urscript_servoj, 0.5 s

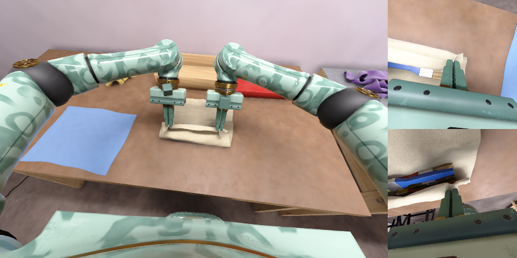R joints 84 17 -80 78 150 -132 -64, 448 -70 70, -52 3 -86, -7 -100 1, 2. L joints 91 22 -91 79 153 -127 101, 453 111 70, -52 3 -85, 6 100 0, 3. Torso joints 261. Base. Camera 169 4 481, 54 3 -84, 6 -100 0
servoj([1.4579, 0.3054, -1.3951, 1.3632, 2.6104, -2.3109, -1.1178]) # right
rq_move(249) # right
servoj([1.5882, 0.3806, -1.5949, 1.3788, 2.6638, -2.2188, 1.7605]) # left
rq_move(249) # left
set_torso([0.261])
set_base([0.000, 0.000, 0.0000])

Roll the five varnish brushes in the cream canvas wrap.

servoj([1.4309, 0.2075, -1.4057, 1.0775, 2.6562, -2.3982, -1.2488]) # right
rq_move(248) # right
servoj([1.5477, 0.2570, -1.6278, 1.0872, 2.7305, -2.3132, 1.6502]) # left
rq_move(247) # left
set_base([0.000, 0.000, 0.0001])
